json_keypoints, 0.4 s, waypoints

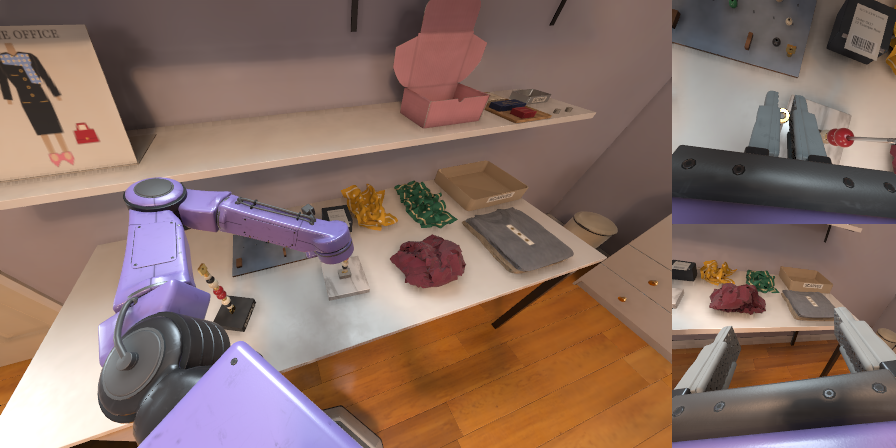R 316 -460 1160, 84 53 -12, 53 -76 38, 94. L 438 333 1031, 35 54 -76, 84 -55 0, 14. Head 34 45. Camera 117 46 1544, 59 40 -71, 56 -83 0
{"right": {"points": [215.6, -523.0, 1174.0, 286.1, -416.4, 1137.7, 346.7, -502.6, 1181.3]}, "left": {"points": [395.3, 268.2, 1122.5, 451.9, 324.2, 1031.2, 423.7, 342.6, 1031.1]}, "head": [0.593, 0.785]}

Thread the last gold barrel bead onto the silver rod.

{"right": {"points": [215.9, -523.6, 1173.8, 286.2, -416.9, 1137.5, 346.9, -503.0, 1181.1]}, "left": {"points": [427.4, 196.0, 1165.7, 485.2, 248.1, 1073.8, 469.6, 261.4, 1073.8]}}
